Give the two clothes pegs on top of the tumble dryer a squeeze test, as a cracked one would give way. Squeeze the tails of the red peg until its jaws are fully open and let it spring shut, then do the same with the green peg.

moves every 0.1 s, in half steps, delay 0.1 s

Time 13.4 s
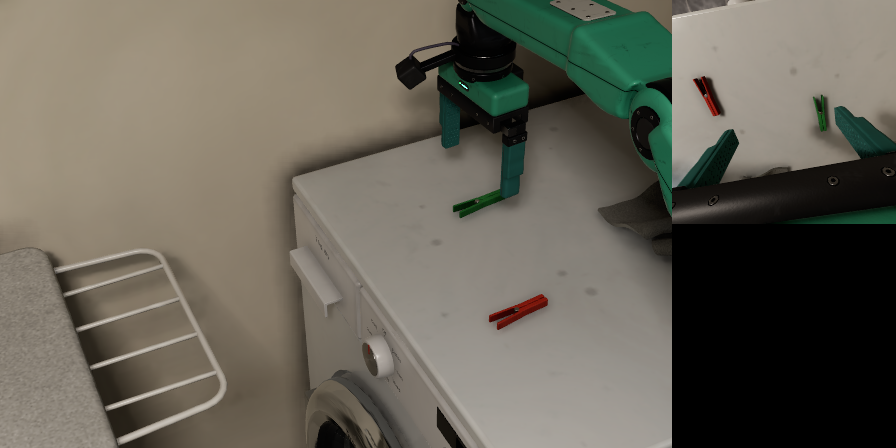C538 R535683511500600500452500588110

done
